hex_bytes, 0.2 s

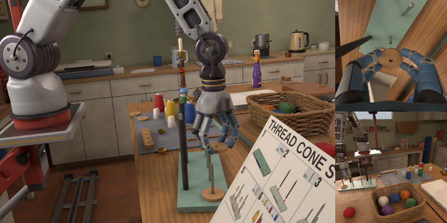R 105 317 773, 0 100 0, 87 0 49, 39, tips 18 -28 147, 18 28 146, -18 30 146, -18 -30 146. Base. Camera 458, -2 27 96, 100 8 0

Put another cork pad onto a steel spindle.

85A7FD80D800800800CF4800800800800800800800800800800800800800800800
